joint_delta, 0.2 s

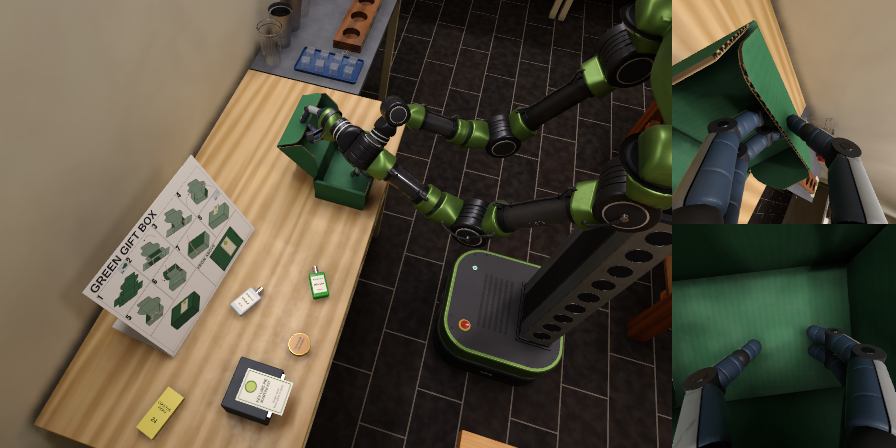R joints -16 29 82 30 -81 103, 687 -15 882, 36 -7 -93, -3 -100 6, 50, tips 0 -34 145, 12 32 147, -12 34 147. L joints -8 34 81 51 -31 123, 840 40 1070, 76 -31 -57, 41 -44 80, 0, tips 0 10 144, 12 -11 145, -12 -1 143. Torso joints 577. Base. Camera 492 935 2089, 14 -51 -85, -95 -30 3

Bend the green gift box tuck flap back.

R503496479503512487514t500493502i500500500m500513502 L527479432873484120500t500482491i500517494m500508496 T499 B500500500
